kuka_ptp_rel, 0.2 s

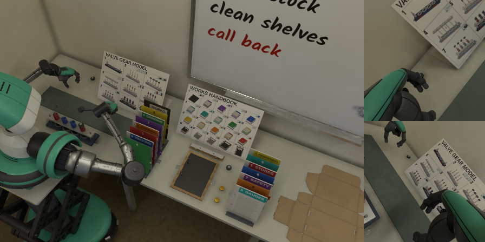R joints 48 70 -32 140 63 -75 36, 421 -170 191, 1 1 -100, 91 42 1, 48, tips 15 16 124, 24 78 126, 6 78 125, -10 40 66, -22 39 60. L joints 46 40 -30 103 43 -76 15, 585 196 112, 0 0 -100, -95 31 0, 47, tips 15 -16 125, 24 -77 125, 6 -78 125, -10 -40 66, -21 -39 60. Torso joints 199. Base. Camera -378 -929 1576, 55 23 -80, 43 -90 3

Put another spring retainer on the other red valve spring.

R: PTP_REL {A1 0.00, A2 -0.02, A3 -0.01, A4 -0.05, A5 0.00, A6 0.01, A7 -0.03}
R: GRIP(47.8)
L: PTP_REL {A1 1.71, A2 -2.06, A3 -1.05, A4 -4.37, A5 -0.80, A6 1.38, A7 -1.44}
